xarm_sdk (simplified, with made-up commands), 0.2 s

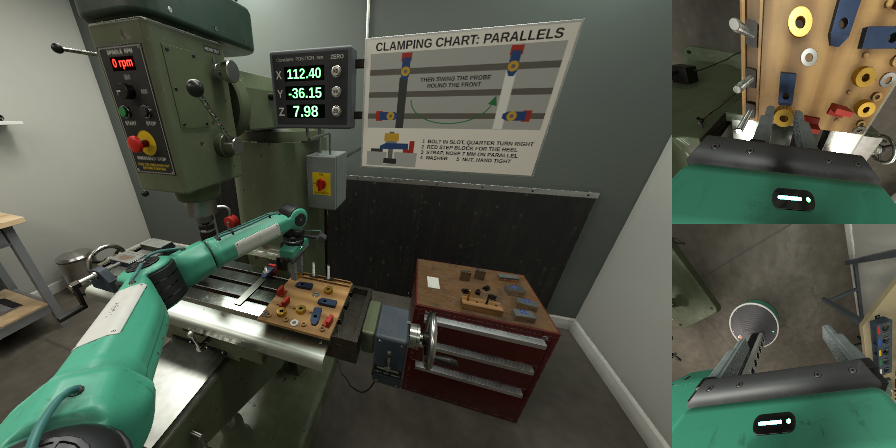R 392 -423 380, 0 0 -100, 0 -100 0, 110. L 649 529 61, 0 0 -100, -98 -22 0, 29. Base. Head 32 24. Camera 133 49 553, 77 48 -41, 53 -85 0
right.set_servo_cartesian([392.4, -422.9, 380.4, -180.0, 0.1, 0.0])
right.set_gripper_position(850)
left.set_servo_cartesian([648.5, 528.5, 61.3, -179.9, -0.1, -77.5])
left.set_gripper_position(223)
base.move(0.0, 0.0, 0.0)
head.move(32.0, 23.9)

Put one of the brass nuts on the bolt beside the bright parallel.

right.set_servo_cartesian([392.5, -423.0, 380.2, -180.0, 0.1, 0.0])
left.set_servo_cartesian([637.2, 588.3, 62.2, -180.0, -0.1, -59.5])
left.set_gripper_position(2)
base.move(0.1, -0.1, 0.0)
